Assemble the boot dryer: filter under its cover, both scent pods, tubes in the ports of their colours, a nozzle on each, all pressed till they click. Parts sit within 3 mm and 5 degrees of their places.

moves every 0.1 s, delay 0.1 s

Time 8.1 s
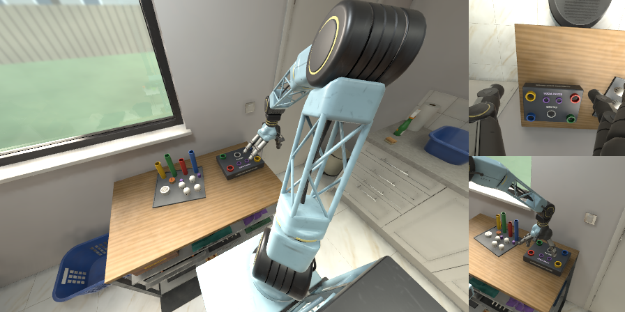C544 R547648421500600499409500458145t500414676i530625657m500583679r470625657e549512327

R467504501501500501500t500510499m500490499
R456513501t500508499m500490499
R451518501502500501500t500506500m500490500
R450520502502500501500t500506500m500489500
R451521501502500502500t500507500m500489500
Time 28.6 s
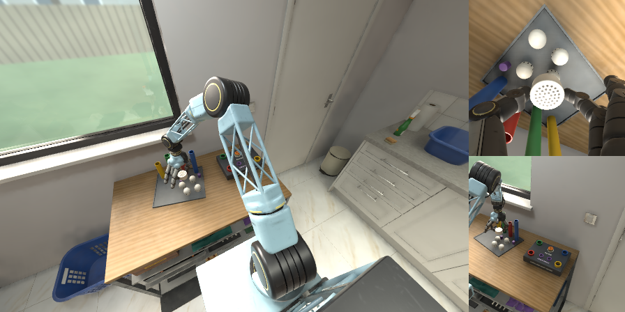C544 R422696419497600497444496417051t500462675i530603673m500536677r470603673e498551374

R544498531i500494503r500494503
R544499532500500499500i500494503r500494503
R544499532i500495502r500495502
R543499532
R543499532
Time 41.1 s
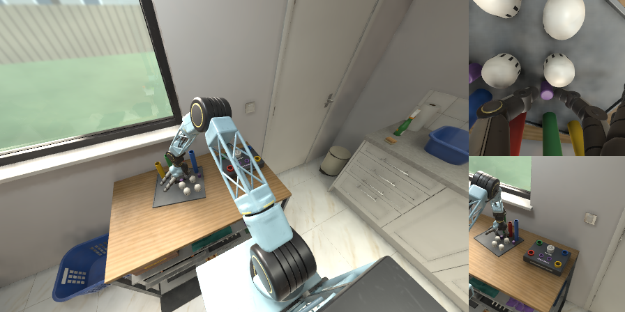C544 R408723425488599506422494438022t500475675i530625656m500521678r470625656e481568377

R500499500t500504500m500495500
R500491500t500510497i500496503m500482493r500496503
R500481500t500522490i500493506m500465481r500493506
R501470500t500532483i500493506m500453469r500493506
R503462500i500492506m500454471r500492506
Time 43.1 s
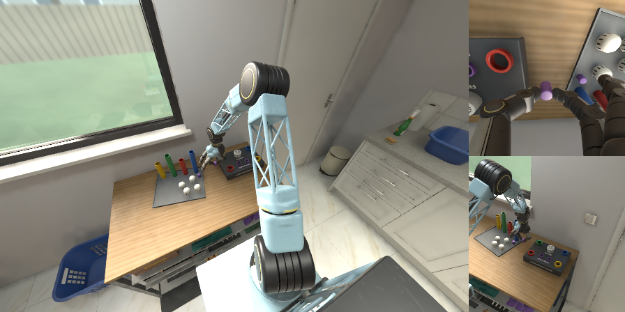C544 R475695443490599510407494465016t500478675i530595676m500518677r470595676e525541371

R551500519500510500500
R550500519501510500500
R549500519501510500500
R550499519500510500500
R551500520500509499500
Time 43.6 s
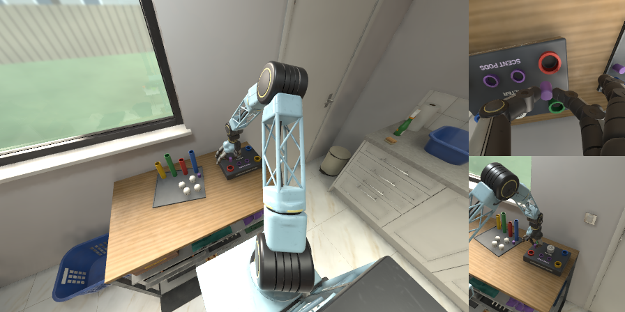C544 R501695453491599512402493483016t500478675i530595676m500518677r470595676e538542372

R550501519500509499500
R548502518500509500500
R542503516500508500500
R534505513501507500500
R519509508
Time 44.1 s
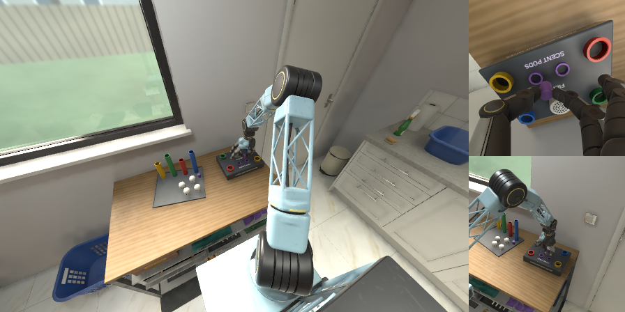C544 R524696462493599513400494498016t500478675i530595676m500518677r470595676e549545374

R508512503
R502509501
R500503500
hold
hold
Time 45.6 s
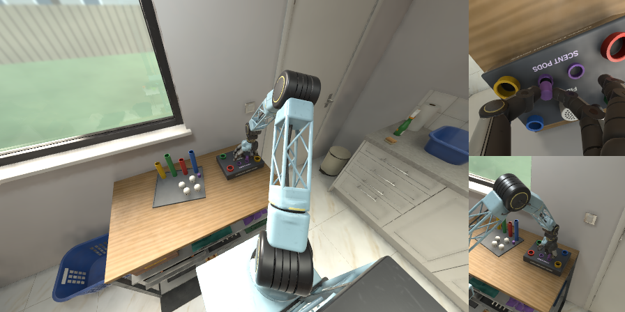C544 R527703462494599514400494498016t500478675i530595676m500518677r470595676e549549377

R500505500
R501505500
R500505500
R500505500
R500505500500501500500
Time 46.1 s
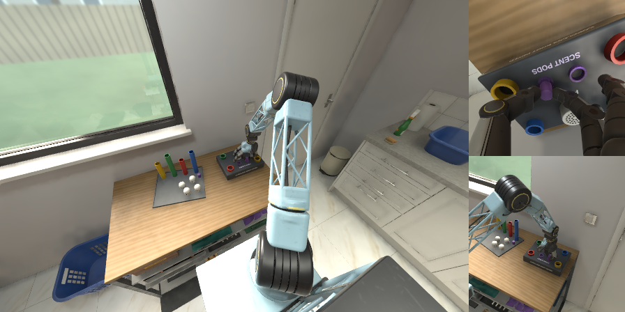C544 R527706462494599513400494498016t500478675i530595676m500518677r470595676e549551378

R500505500
R500505500
R500505500
R500504500
hold
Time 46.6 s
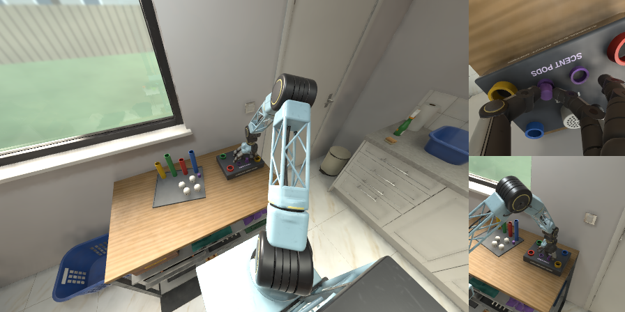C544 R526708462494599514400494499016t500479675i530595676m500518677r470595676e549552380

hold
R500506500
R500510500
R500512500
R500513500
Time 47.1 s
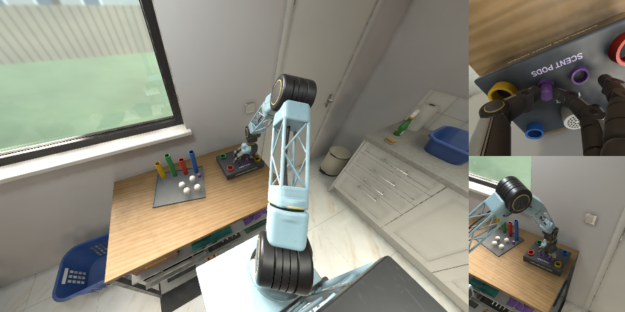C544 R527708463494599514400494499016t500479674i530595676m500518677r470595676e549552380

R499514500
hold
R499510500
R499506500
R500501499
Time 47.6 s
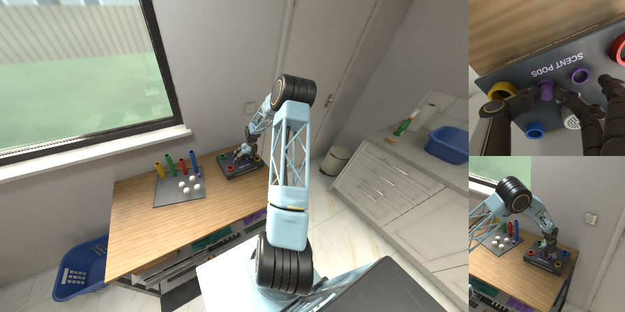C544 R527708463494599514400494499016t500479674i530595676m500518677r470595676e549552380

R500498499
R500498499
hold
hold
Rt500517493m500474488
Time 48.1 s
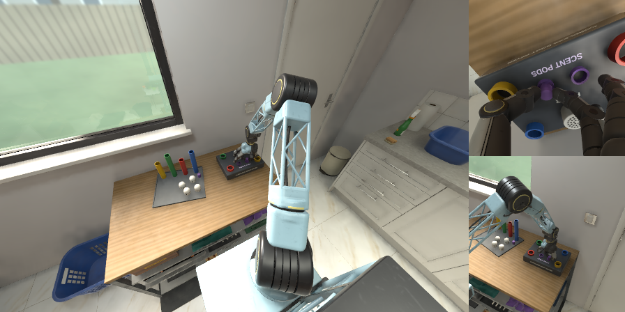C544 R527708462494599513400494499016t500479674i530595676m500518677r470595676e549552379

R500499499t500501500m500499500
R500500499t500499500m500500501
Rm500500499
Rt500500499m500500499
Rt500500499
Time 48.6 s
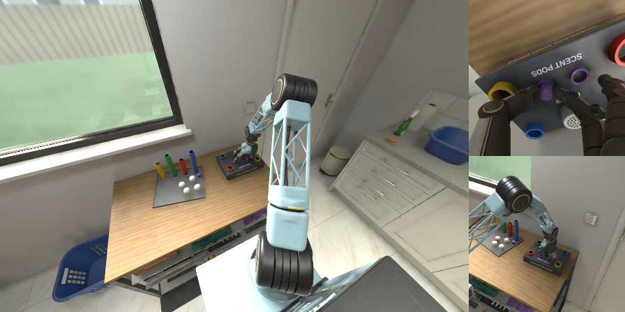C544 R527708462494599514400494499021t500476675i530595676m500520678r470595676e549552379

R500500500t500496500i500502499m500504500r500502499
R500496500t500492500i500515492m500509500r500515492
R500488500t500491501i500517491r500517491
R498478499499501500500t500495501i500516490m500505500r500516490
R494471498499503500500t500499501i500515489r500515489
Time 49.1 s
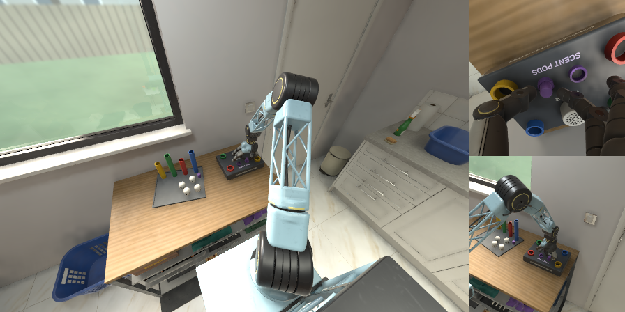C544 R526703462494599513400494500037t500468675i530611668m500529678r470611668e549549377

R486471497498507500500i500513490r500513490
R476480494496512500500i500509493r500509493
R469490492495516501500t500501500i500505496r500505496
R466498491495518501500
R467501492495518501500
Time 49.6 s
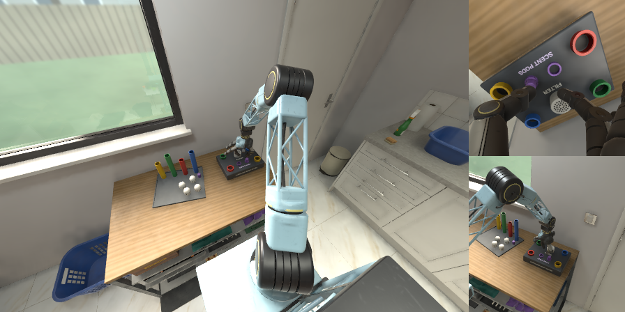C544 R514695459495600508403493523036t500469676i530624657m500529678r470624657e538544374

R467503492495517501500
R467504492495518502500
R467504490495518503500
R468504490495517503500
R468505491495517503500
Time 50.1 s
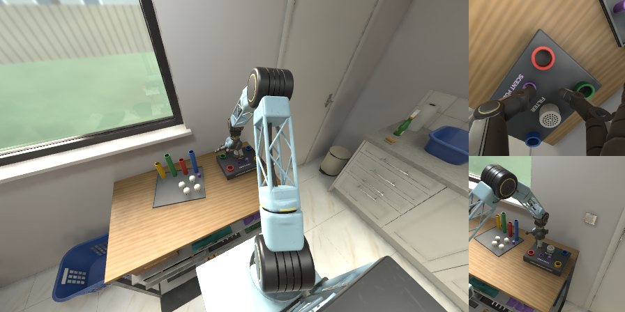C544 R497696454493600501416494554036t500469676i530625657m500529678r470625657e526545375

R467505491496518503500
R467504491496518503500
R468503491496517504500
R468503491497517505500
R468504491497518505500
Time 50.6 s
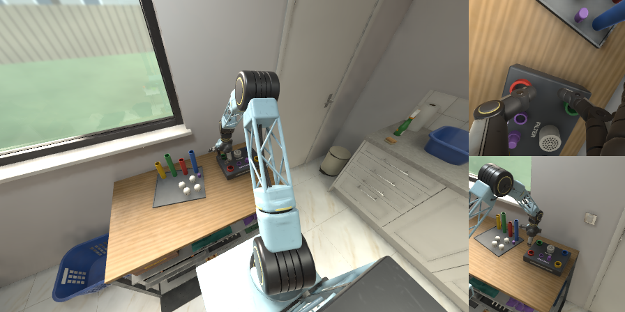C544 R480699449487599497438494578036t500469676i530625657m500529678r470625657e517547375

R468504490497518504500
R468504491497518504500
R468504491498517505500
R468503491498517506500
R468504489498517506500
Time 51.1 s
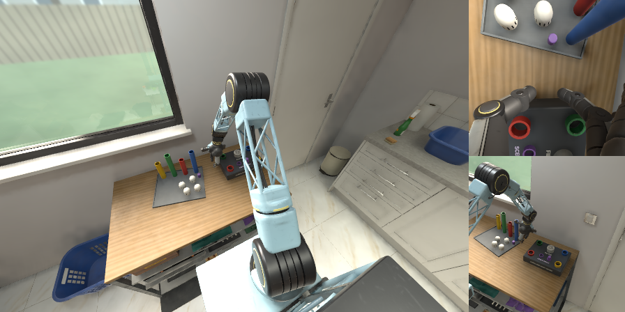C544 R462701445478598498467494594036t500469676i530625657m500529678r470625657e510548374

R468504490499518505500
R468505490499518505500
R468506490500518505500
R469511490500517506500
R471516491500515505500
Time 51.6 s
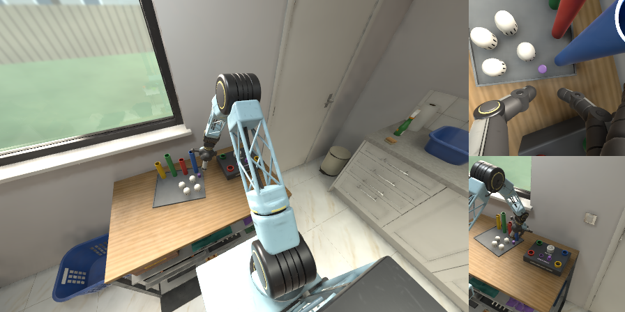C544 R445704440470595506500494600036t500469676i530625657m500529678r470625657e503548373

R478524493500512504500
R487527495500508502500
R495523498
R499515500501500501500
R500507500
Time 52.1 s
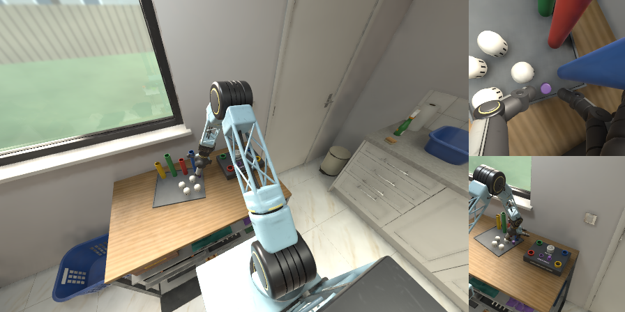C544 R438715438468594510513494599036t500469676i530625657m500529678r470625657e499555377

R501502500
R500500500500500500500
R500500500
R500502500
R498509499
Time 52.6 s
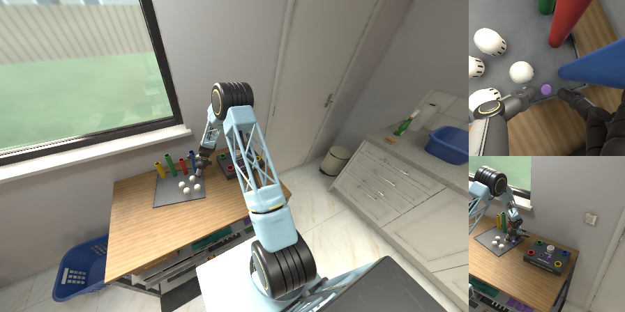C544 R438716438467594510513494599036t500469676i530625657m500529678r470625657e499556378

R497514498
R498515498
R500511499
hold
hold
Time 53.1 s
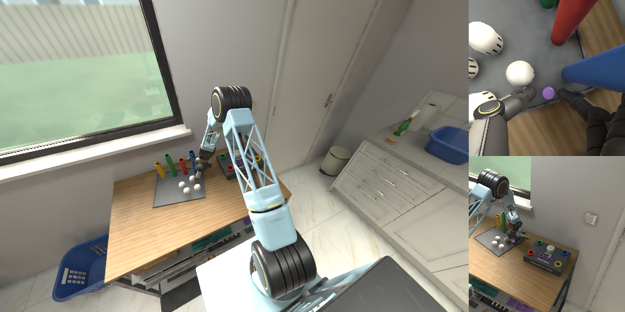C544 R437722437467594510513494599036t500469676i530625657m500529678r470625657e499560380

hold
hold
R500502500t500503500m500498500
R500503500t500505500m500496500
hold
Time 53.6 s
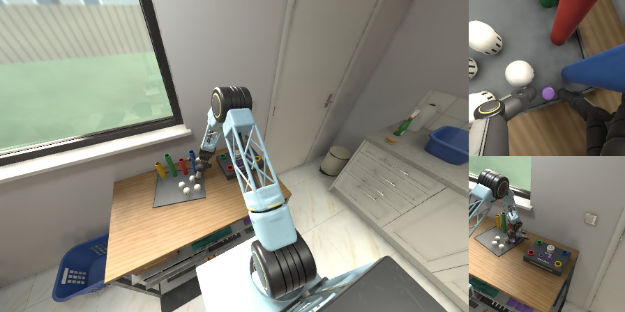C544 R437723437467594510513494599033t500471676i530625657m500527678r470625657e499561381

Rt500505500m500496500
Rt500505500m500496500
Rt500505500m500496500
Rt500505500m500496500
R500498500t500505500m500496500
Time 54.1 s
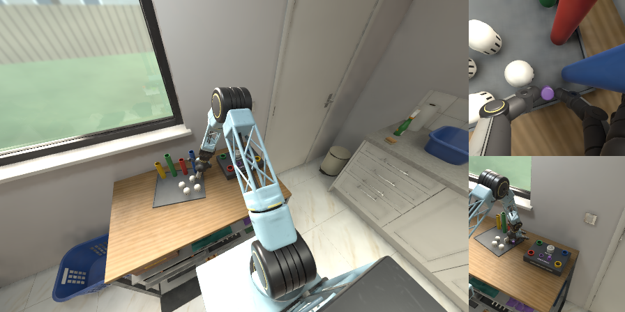C544 R437723437467594510513494599021t500478676i530625657m500522678r470625657e499561381

R500491500t500506498i500499501m500491497r500499501
R500482500t500518492i500494505m500472487r500494505
R504472501500499500500t500529485i500493506m500456475r500493506
R509466502500496500500t500531483i500492506m500453471r500492506
R521465506500491500500t500531483i500492506m500452471r500492506
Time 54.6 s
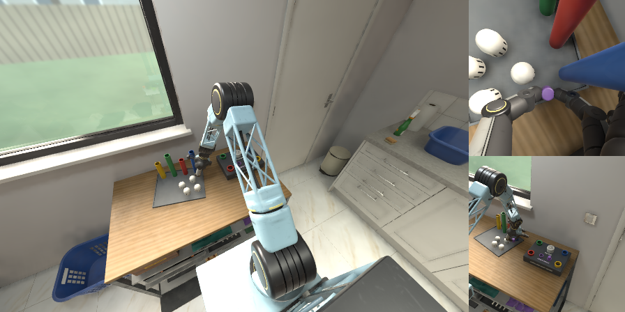C544 R439712438467594509510494599016t500481675i530618662m500520677r470618662e501553376

R532468509500486499500t500531484i500492506r500492506
R540476512499484499500t500530484i500492505r500492505
R541483512499483500500i500492505r500492505e533495505
R542488512499482500500i500492505r500492505
R542490512500482500500i500492505r500492505
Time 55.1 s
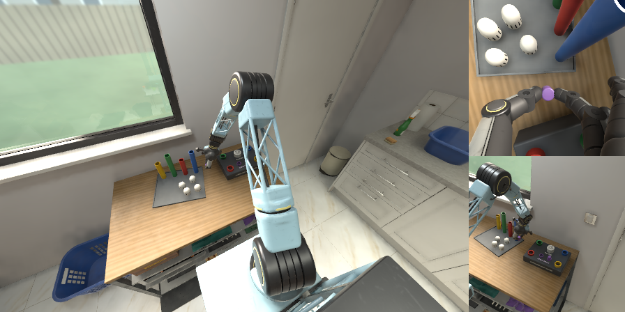C544 R458701443466594499482494598016t500481675i530606670m500520677r470606670e517548376

R541491512500482500500i500492505r500492505
R541491511499482500500
R541490512499482500500
R541490512500482500500
R541490512500482500500
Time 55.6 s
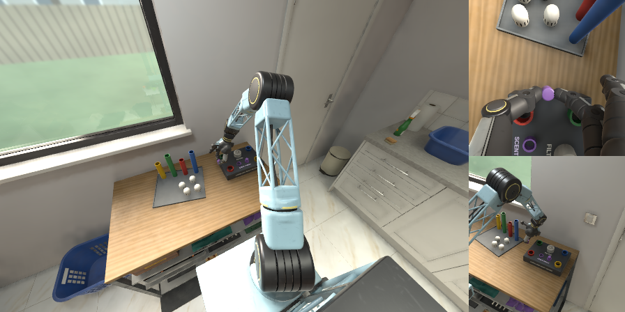C544 R480696448468594489450494587016t500481675i530598675m500520677r470598675e533550379

R541491511500482499500
R541491511500482499500
R540492511500483500500
R541496512499483500500
R539502511500483500500
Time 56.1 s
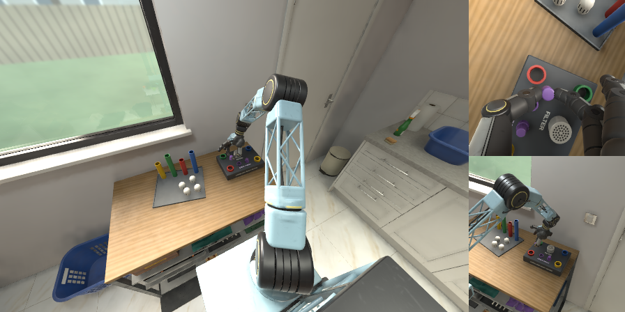C544 R502691454473594479425494566016t500481675i530598675m500520677r470598675e544554382

R530512509500486499500
R520520505500491499500
R509522503
R504518501500499500500
R501509500
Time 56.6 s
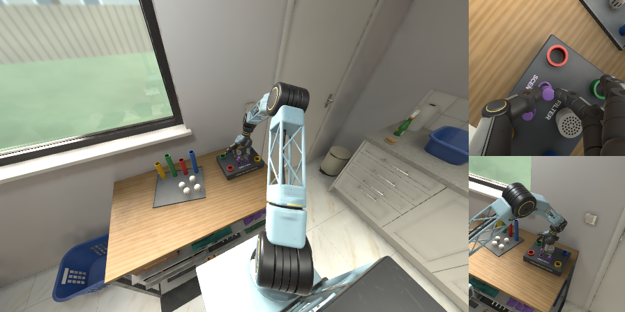C544 R512700457477594475416494554016t500481675i530598675m500520677r470598675e548562386

hold
hold
hold
hold
hold
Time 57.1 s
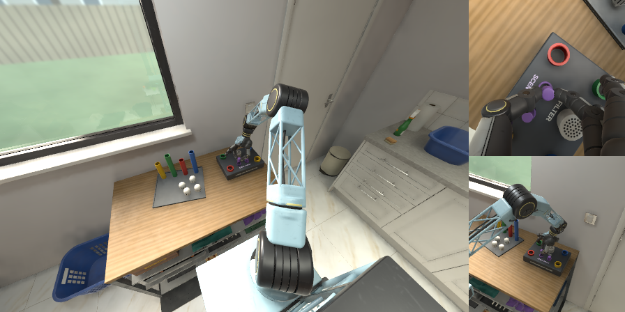C544 R512701457477594475416494554016t500481675i530598675m500520677r470598675e548562386

R500502500
R500504499
R500505499
R500505499
R500505499
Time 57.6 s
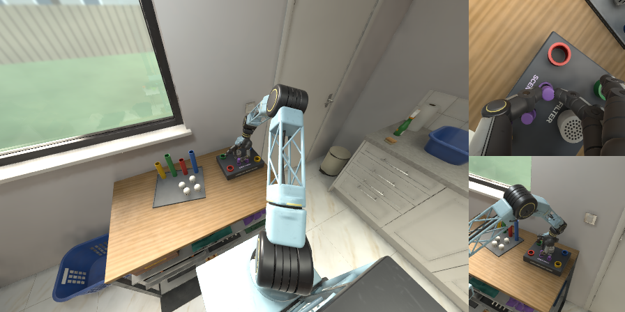C544 R512702456477594475416494554016t500481675i530598675m500520677r470598675e548563387

R500505499
R500505499
R500505500
R500505500
R500505500
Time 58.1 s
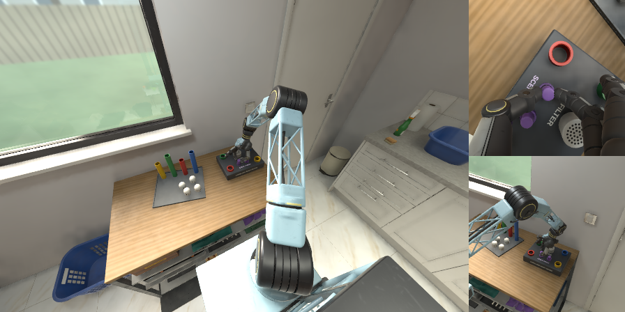C544 R512705456477594475416494554016t500481675i530598675m500520677r470598675e548564388

R500505500
R500505500
R500505500
R500504500
R500504500
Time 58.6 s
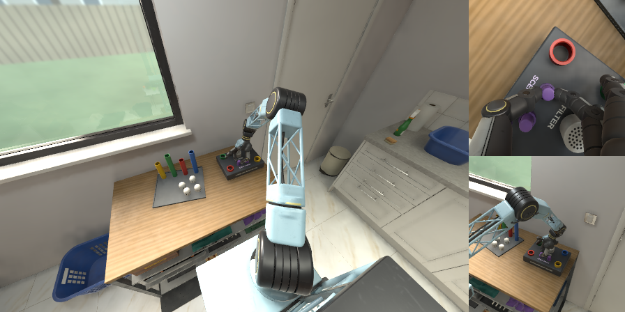C544 R512708456477594475416494554016t500481675i530598675m500520677r470598675e548566389

R500504500
hold
hold
R499507499
R499510499
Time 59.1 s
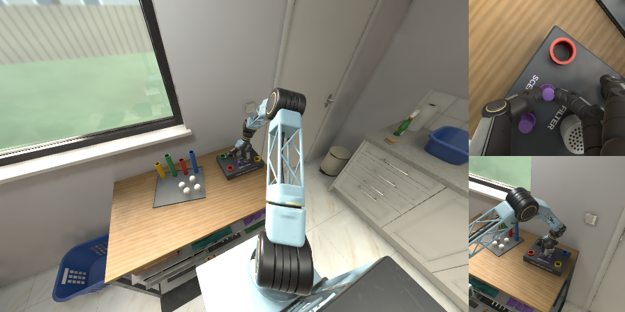C544 R512709456477594475416494554016t500481674i530598675m500521677r470598675e548567390

R499512499
R499514499
R499514498
Rm500453473
R499510499
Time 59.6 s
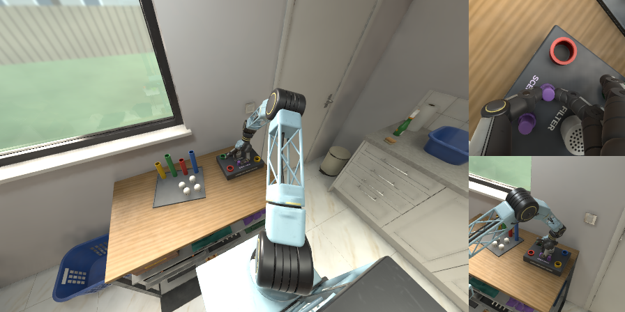C544 R512709457477594476416493554016t500481674i530598675m500520676r470598675e548567390

R499506500
R500502500
R500498501
hold
hold
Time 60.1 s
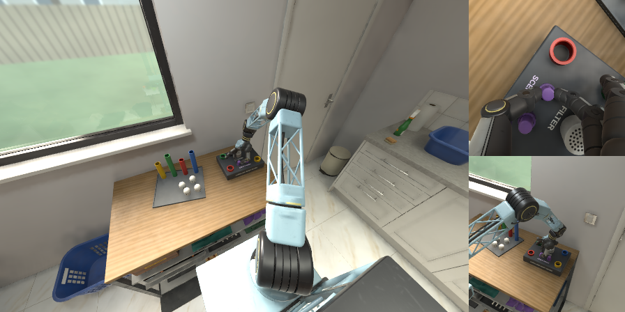C544 R512708456477594475416494554016t500481674i530598675m500520677r470598675e548566389

R500498500
R500497500
hold
hold
R500498500t500516493m500474489
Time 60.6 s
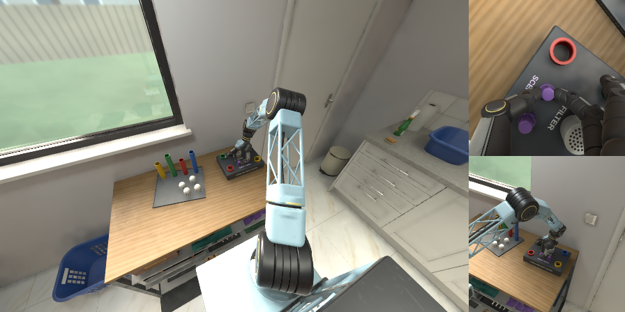C544 R512708456477594475416494554016t500481674i530598675m500520677r470598675e548566389

Rt500501500m500499500
R500499500t500499500m500500501
Rm500500499
R500500500t500500499m500500499
Rt500500499m500500499
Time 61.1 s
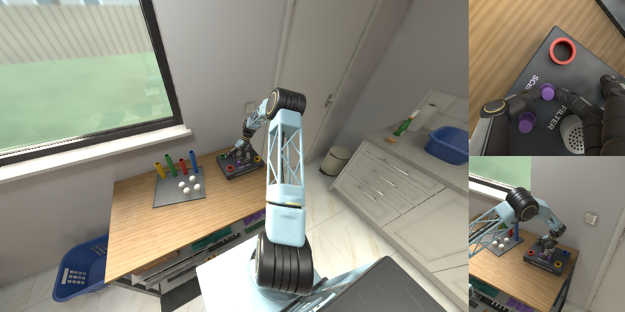C544 R512708456477594475416494554021t500478675i530598675m500522677r470598675e548566389

Rt500496500i500502499m500504500r500502499
R500496500t500489500i500514492m500510500r500514492
R500488500t500485501i500520487m500513501r500520487
R500478499t500488501i500518488m500509501r500518488
R498468499500499500500t500493501i500513490r500513490
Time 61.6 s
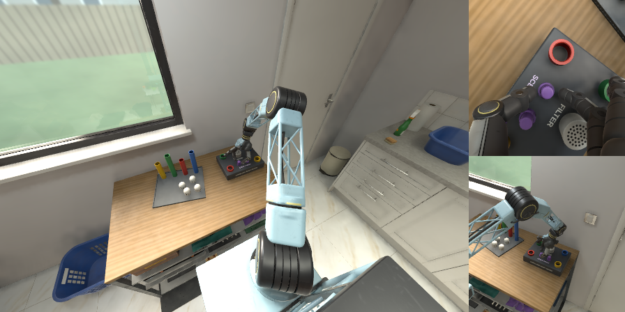C544 R512703456477594475416494554045t500466675i530615665m500534678r470615665e548563387

R492461499501497499500i500508493r500508493
R481457497501494499500i500505495r500505495
R469459495502490498500i500503497r500503497
R459467494503486498500i500503497r500503497
R452475493504484498500i500503497r500503497
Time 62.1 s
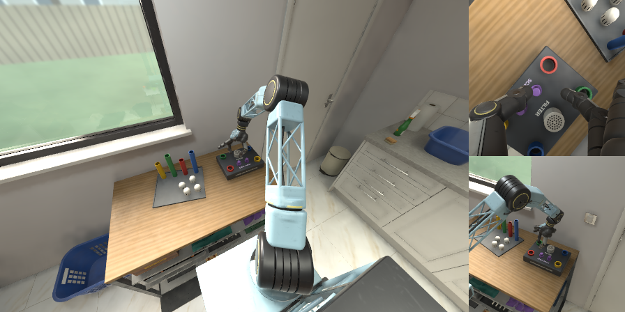C544 R500683455482596476409494542049t500463676i530620661m500535678r470620661e541552380

R449481492504483498500i500503497r500503497
R448483491504483498500i500503497r500503497
R447484492505483499500i500503497r500506495
R447485492505483500500i500503497
R448485492505483500500i500503497r500505496
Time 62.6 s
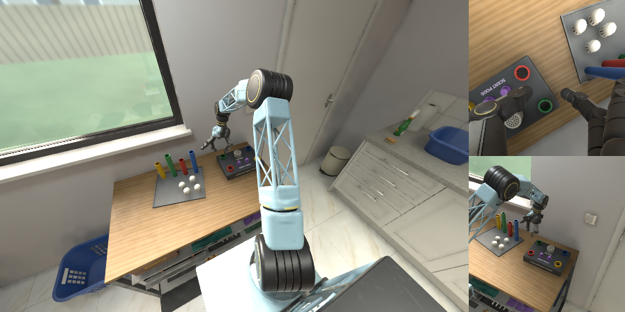C544 R473674451492598480401494511049t500463676i530617664m500535678r470622660e526547377

R448484492505483500500r500503497
R448484491505482500500i500505496
R448484491505482500500i500506495
R448484492505483501500
R449485492505483501500i500505496
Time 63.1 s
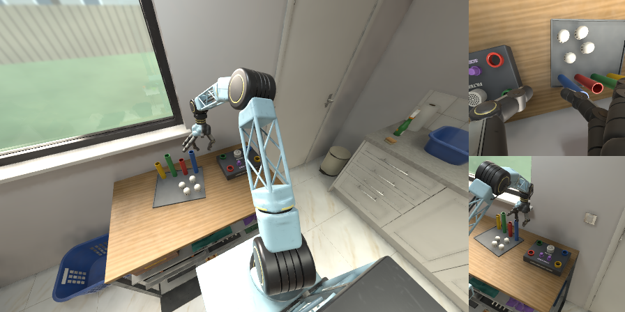C544 R446666447497599487402494479049t500463676i530619662m500535678r470624657e512546374

R449485492505483502500i500505496
R448485491505483502500i500505496
R449484492505483502500i500503497
R449485491505483503500
R449485492504483503500
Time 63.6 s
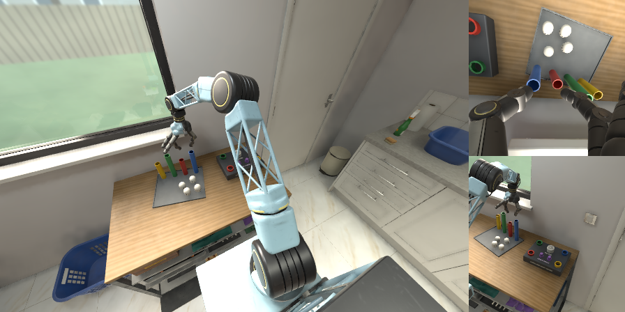C544 R419658443497600495414494449049t500463676i530624658m500535678r470625657e500548372

R449485492504483503500
R448486492504484503500
R448488492504485503500
R448490493503487503500
R448496494502490503500
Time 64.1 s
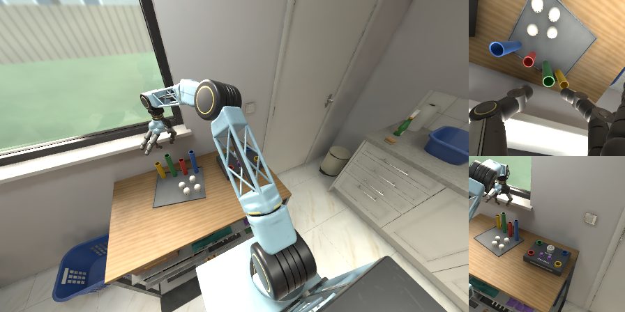C544 R391651439493600499433495426049t500463676i530624657m500535678r470625657e486555371

R450506496501494502500
R456519497
R467536498
R480547499
R490552500
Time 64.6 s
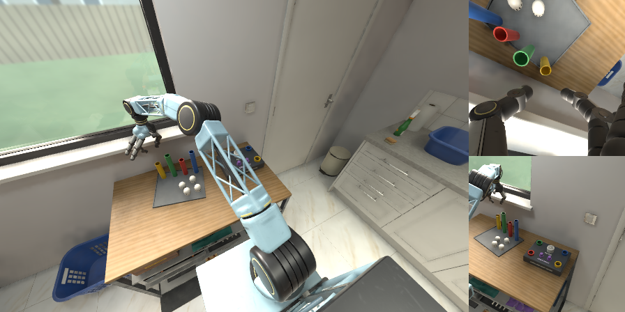C544 R371664438492600499437494423049t500463676i530625657m500535678r470625657e470572373

R496550500501500501500
R499544500
R500534500
R501525500
R500516500
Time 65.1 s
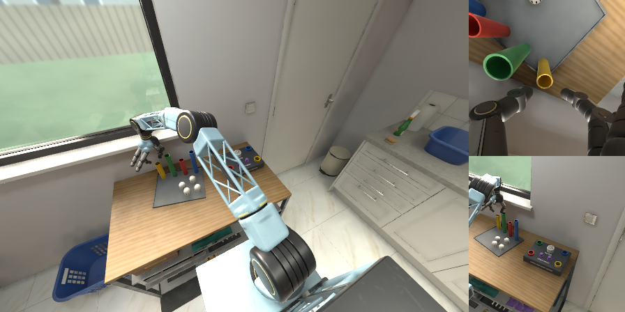C544 R370685438491600500437494423049t500463676i530625657m500535678r470625657e467580376

R500507500
hold
hold
hold
hold
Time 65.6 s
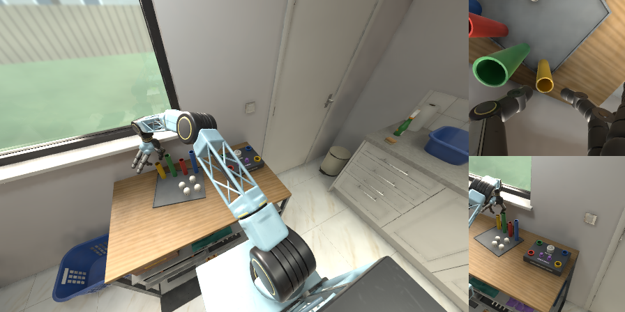C544 R370687438491600500437494423049t500463676i530625657m500535678r470625657e467581376

R502506500e503504504
R504512500
R504519501
R501520501
R500518500
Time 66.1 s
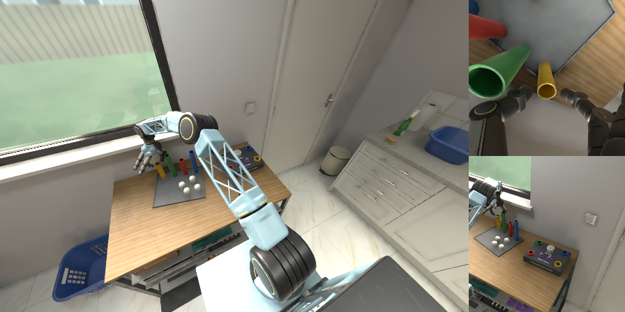C544 R371693438491600500437494423049t500463676i530625657m500535678r470625657e467584378

R500512500
R501505500
hold
R500500500
hold
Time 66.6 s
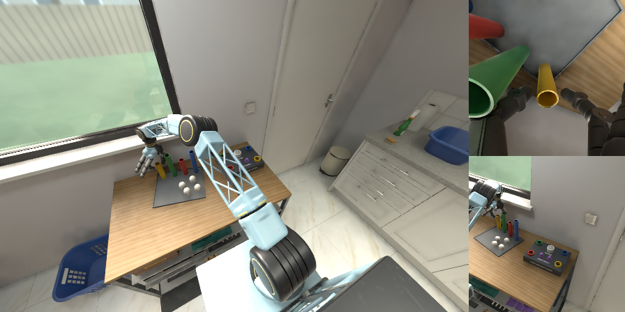C544 R371697438491600500437494423049t500463676i530625657m500535678r470625657e467586378

Rt500502500m500498500
R501501500t500505500m500495500
R501502500
Rt500505500m500495500
Rt500505500m500495500
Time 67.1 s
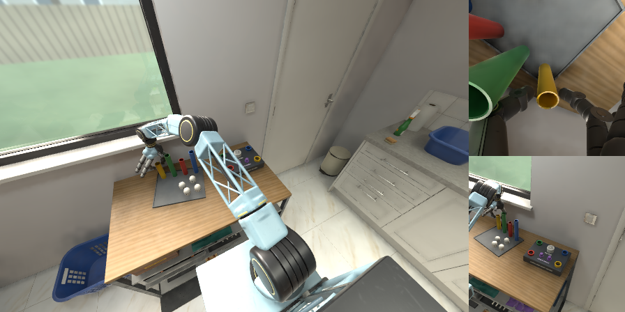C544 R371697438491600500437494423039t500467676i530625657m500530678r470625657e467586378

Rt500505500m500495500
Rt500505500m500495500
Rt500501500m500499500
R500498500t500512496i500497503m500481493r500497503
R500490500t500525490i500493506m500462482r500493506
